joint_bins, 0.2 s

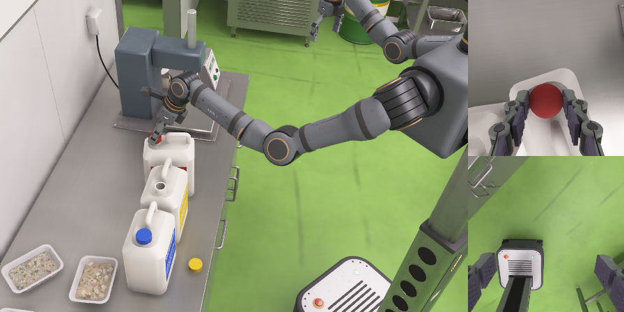R joints 57 0 59 0 -116 0, 641 -216 344, 0 0 -100, 0 -100 0, 106. L joints 38 29 61 14 -79 22, 645 506 242, 34 24 -91, 58 -81 0, 39. Torso joints 812. Camera -345 1098 1269, 53 -49 -70, -63 -77 6

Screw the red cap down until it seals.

128 128 128 128 128 128 255 126 138 125 160 134 72 83 128
